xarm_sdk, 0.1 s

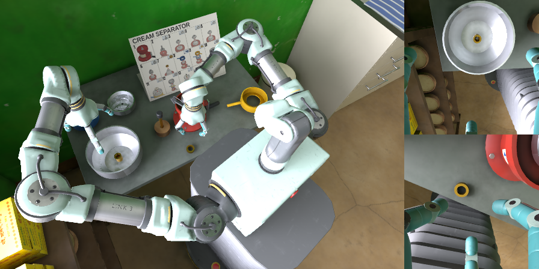R 357 -13 147, -2 2 -100, -28 -96 -1, 63, tips 0 -42 146, 33 19 146, -34 19 146. L 492 298 301, 0 0 -100, 27 -96 0, 142, tips 0 82 147, 72 -41 147, -71 -41 147. Base. Camera -47 325 1055, 35 -33 -88, -65 -76 3
right.set_servo_cartesian([357.5, -13.3, 146.5, -179.4, 1.2, -16.1])
right.set_gripper_position(379)
right.move_thumb(0.0, -42.0, 146.1)
right.move_index(33.1, 19.3, 146.2)
right.move_middle(-33.6, 19.4, 145.9)
left.set_servo_cartesian([492.2, 297.6, 301.1, 179.9, -0.2, 15.9])
left.set_gripper_position(850)
left.move_thumb(0.0, 82.0, 146.6)
left.move_index(71.5, -41.1, 146.9)
left.move_middle(-71.0, -41.0, 146.7)
base.move(0.0, 0.0, 0.0)

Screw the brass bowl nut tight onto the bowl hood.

right.set_servo_cartesian([348.8, 6.1, 108.7, -179.8, 0.9, -3.6])
right.set_gripper_position(397)
right.move_thumb(0.0, -40.5, 146.0)
right.move_index(35.6, 20.6, 146.3)
right.move_middle(-36.0, 20.4, 146.0)
left.move_thumb(0.0, 82.3, 146.8)
left.move_index(71.5, -41.0, 147.0)
left.move_middle(-71.0, -40.8, 146.8)
base.move(0.0, -0.1, 0.0)
